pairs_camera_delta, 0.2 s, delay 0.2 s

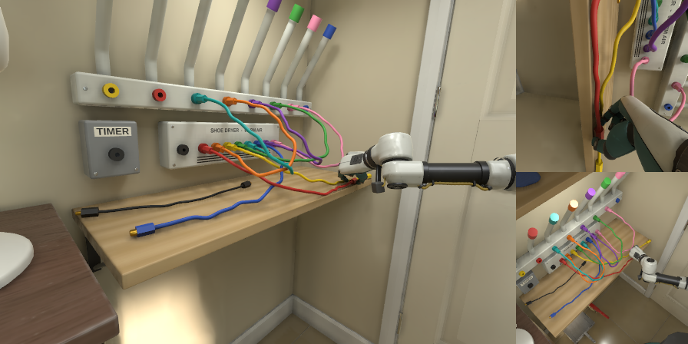R 312 29 819, 34 47 81, -86 -18 47, 12, tips 15 28 125, 15 66 125, 6 43 75, -10 40 66, -21 39 60. Base. Camera 979, 3 -98 -20

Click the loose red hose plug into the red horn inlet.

position x=+1 y=-1 z=+1 rotation rx=-3.0 ry=+4.4 rz=-3.9 grip=-8 thumb thumb_x=+0 thumb_y=+5 thumb_z=+0 index index_x=+1 index_y=-6 index_z=+0 middle middle_x=+0 middle_y=+0 middle_z=+0 ring ring_x=+0 ring_y=+0 ring_z=+0 little little_x=+0 little_y=+0 little_z=+0 | base forward=+0 left=+0 turn_left=+0.0
